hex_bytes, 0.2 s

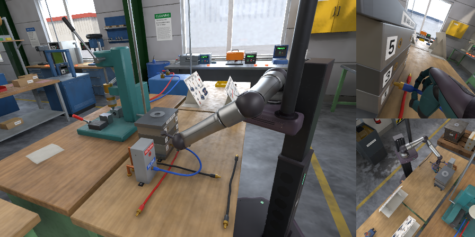R -25 613 921, -22 90 38, 45 -25 86, 1, tips 18 34 107, 20 54 108, 7 45 63, -10 44 56, -22 42 51. Base. Camera 664, -3 42 91, 100 6 0

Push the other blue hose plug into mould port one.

8137FE80F800800800FFF800800800800800800800800800800800800800800800800800800
